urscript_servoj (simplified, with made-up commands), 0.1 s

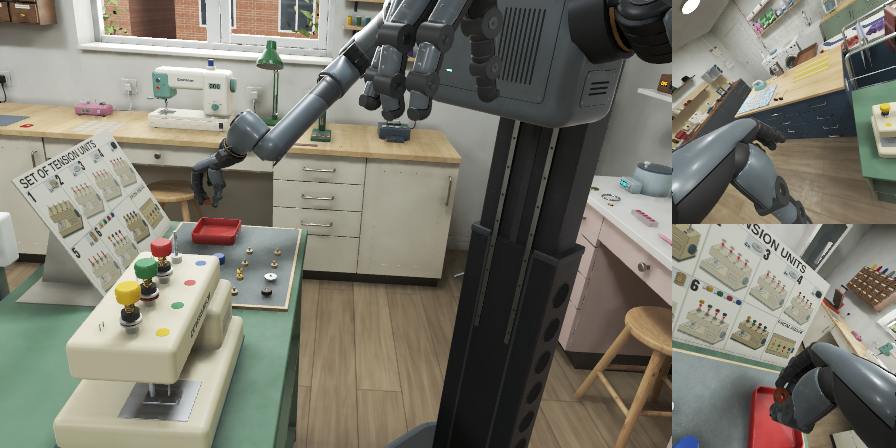R joints -29 63 -12 102 8 -57 103, 352 -584 134, 1 -3 -100, 39 -92 3, 20, tips 17 27 123, 25 63 125, 6 63 125, -14 43 57. L joints 37 67 -12 127 61 -95 48, 548 258 542, 0 0 -100, -100 0 0, 96, tips 17 13 122, 29 -106 123, 6 -107 125, -18 -107 121. Torso joints 865. Camera 858 515 597, -59 -70 -40, -78 62 6
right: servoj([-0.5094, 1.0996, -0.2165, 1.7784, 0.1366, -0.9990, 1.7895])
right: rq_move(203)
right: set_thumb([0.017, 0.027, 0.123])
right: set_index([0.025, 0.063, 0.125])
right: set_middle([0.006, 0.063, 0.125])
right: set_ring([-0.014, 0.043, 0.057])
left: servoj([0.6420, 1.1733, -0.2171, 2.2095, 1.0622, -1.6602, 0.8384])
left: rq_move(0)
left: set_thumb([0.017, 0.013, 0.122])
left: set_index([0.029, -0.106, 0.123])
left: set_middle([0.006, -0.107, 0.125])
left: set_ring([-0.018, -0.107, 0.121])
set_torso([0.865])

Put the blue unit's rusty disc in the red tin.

right: servoj([-0.4892, 1.0579, -0.2373, 1.6482, 0.1148, -0.9198, 1.8040])
right: rq_move(242)
right: set_thumb([0.018, 0.036, 0.121])
right: set_index([0.024, 0.057, 0.123])
right: set_middle([0.006, 0.060, 0.123])
right: set_ring([-0.013, 0.043, 0.057])
left: servoj([0.6412, 1.1731, -0.2182, 2.2084, 1.0610, -1.6588, 0.8374])
